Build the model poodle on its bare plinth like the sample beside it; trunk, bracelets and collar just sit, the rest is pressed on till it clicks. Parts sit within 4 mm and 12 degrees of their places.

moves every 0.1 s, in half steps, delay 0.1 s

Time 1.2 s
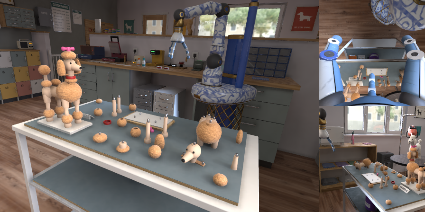C518 R532516570500600500554500416142t500418647i571541647m429541647e607438598

hold
R500498500t500506500i495497500m505497500
R500496500t500512500i490494500m510494500
Ri490494500m510494500
Rt500509499i491495499m509495499
Rt500506500i491495500m509495500
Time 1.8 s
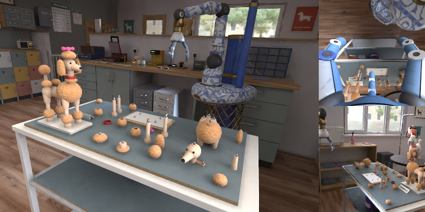C518 R532515570500600500554500416124t500430647i561535647m439535647e608438598

Rt500506500i490495500m510495500
Rt500506500i490494500m510494500
Rt500507500i490494500m510494500
Rt500507500i490494500m510494500 B504501504
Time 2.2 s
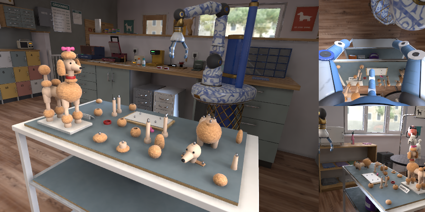C518 R532515570500600500554500416102t500437647i550529647m450529647e608438598

Rt500508500i490494500m510494500 B511502511
Rt500508500i490494500m510494500 B518503518
Rt500509500i490494500m510494500 B524503525
Rt500509500i489494500m511494500 B529505530
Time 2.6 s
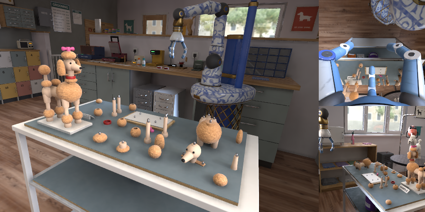C518 R529515563500600500557500418078t500447647i538522647m462522647e603438593

Rt500509500i489494500m511494500 B535506536
Rt500512500i489494500m511494500 B539507540
Rt500512500i490494500m510494500 B543507544
Rt500512500i495497500m505497500 B546509548
